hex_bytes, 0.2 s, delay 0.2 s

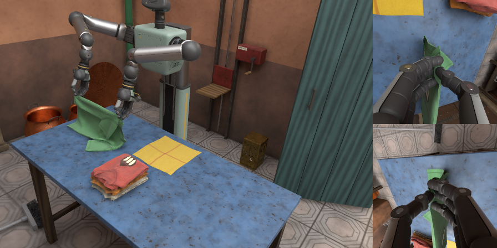R -592 730 1618, -22 94 -28, 60 35 72, 0, tips 0 -11 145, 23 -3 145, 0 6 149, -23 -2 145. L -293 728 1367, -21 94 -27, -60 -34 -72, 1, tips 0 10 145, 23 5 144, 0 -9 148, -23 0 145. Base. Camera 1716, 3 48 87, 100 -6 0

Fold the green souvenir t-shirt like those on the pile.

800800800800800800FFF8008008008008008008008008008008008007FF7F57FC800800800FFF800800800800800800800800800800800800800800800
